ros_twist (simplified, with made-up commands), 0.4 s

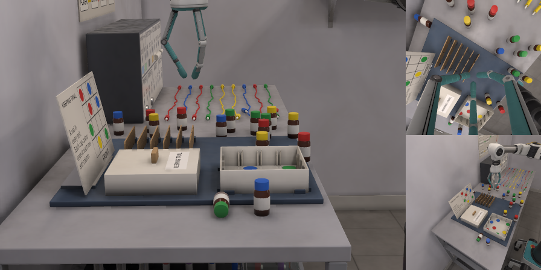R 576 -47 189, 0 0 -100, -100 -7 0, 19, tips 0 -15 200, 14 8 200, -14 8 200. Base. Camera 412 1347 403, 10 -96 -25, -100 -9 -2

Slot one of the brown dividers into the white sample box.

twist: {linear: {x: 0.001, y: -0.001, z: -0.152}, angular: {x: 0.00, y: 0.00, z: 0.00}}
gripper: {position: 0.018}
thumb: {thumb_x: 0.000, thumb_y: 0.000, thumb_z: 0.000}
index: {index_x: 0.000, index_y: 0.000, index_z: 0.000}
middle: {middle_x: 0.000, middle_y: 0.000, middle_z: 0.000}
cmd_vel: {linear: {x: 0.000, y: 0.000}, angular: {z: 0.000}}
